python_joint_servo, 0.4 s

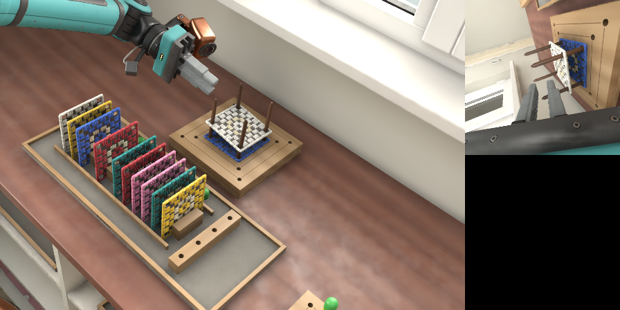R joints -1 9 109 -75 83 31, 707 -206 931, 0 -96 -28, 5 28 -96, 16. Camera -34 -667 1593, 64 33 -70, 55 -83 11
arm.servo_j([-0.013, 0.160, 1.910, -1.315, 1.445, 0.534])
arm.gripper.move(0.016)

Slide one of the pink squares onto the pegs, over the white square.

arm.servo_j([0.041, 0.026, 1.850, -0.992, 1.330, 0.329])
